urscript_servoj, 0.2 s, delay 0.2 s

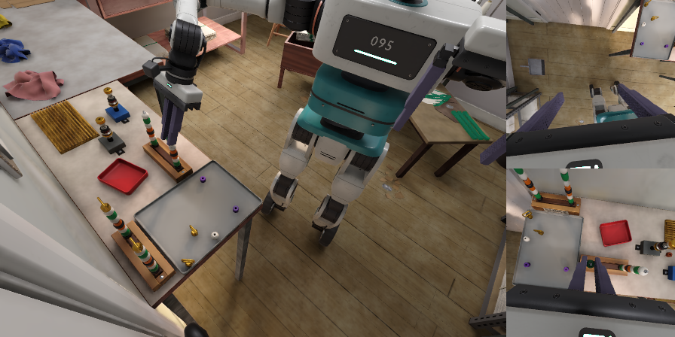R joints 88 78 -87 116 -108 78 55, 477 -393 161, 36 -10 -93, -26 -97 0, 18. L joints 131 37 -94 99 126 -104 66, 380 159 393, 0 0 -100, 0 -100 0, 128. Torso joints 393. Base. Camera 802 9 667, -56 -25 -79, -49 87 8
servoj([1.5363, 1.3531, -1.5187, 2.0253, -1.8812, 1.3651, 0.9602]) # right
rq_move(220) # right
servoj([2.2866, 0.6544, -1.6468, 1.7364, 2.1999, -1.8235, 1.1434]) # left
rq_move(0) # left
set_torso([0.393])
set_base([0.000, 0.000, 0.0000])

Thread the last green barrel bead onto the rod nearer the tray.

servoj([1.5161, 1.3535, -1.5281, 2.0252, -1.8990, 1.3415, 0.9677]) # right
rq_move(194) # right
